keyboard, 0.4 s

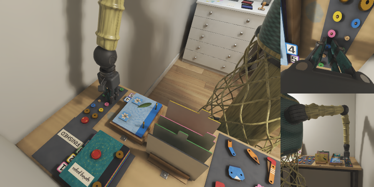R -123 546 492, 0 100 0, -85 -1 52, 16. Base. Camera 1375, 2 72 69, 100 -3 0

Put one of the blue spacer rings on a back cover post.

> d1 r13 x4
